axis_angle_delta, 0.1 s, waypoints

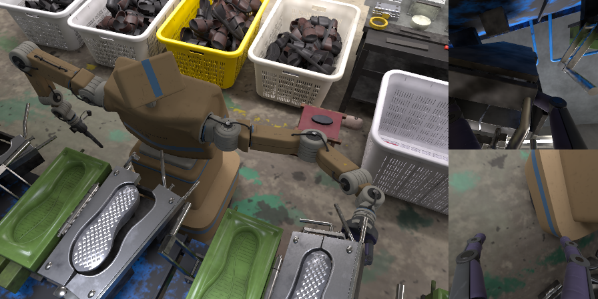R 82 -437 362, -12 30 -95, 35 91 24, 126, tips 0 -74 146, 0 74 147. L 430 752 830, 99 -11 12, 8 98 20, 95, tips 0 2 142, 0 -110 121. Camera 816 571 1694, -56 -23 -80, -39 92 0

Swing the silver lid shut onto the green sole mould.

right position: 0.0 0.0 0.0; rotation: 0.44 0.15 0.89 0.5
left position: 0.0 -0.1 0.6; rotation: 0.94 0.30 0.13 1.3; gripper: 11.3; thumb: 0.0 2.0 0.6; index: 0.0 0.2 0.2
